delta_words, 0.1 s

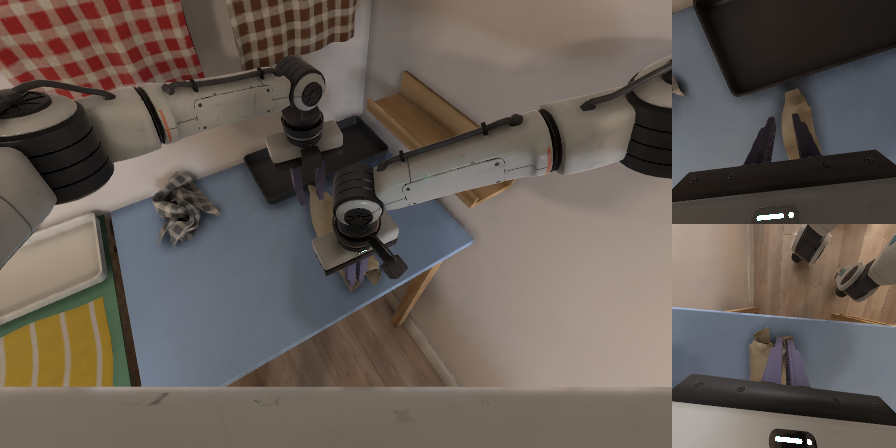R 36 547 243, 4 100 2, -90 4 -44, 7. L -56 504 417, -1 100 1, 93 0 36, 32. Base. Head 0 56. Camera 570, 0 83 56, 100 0 0

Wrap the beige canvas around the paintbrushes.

R close 2 L down 5 near 5 tipaway 0 B500500500
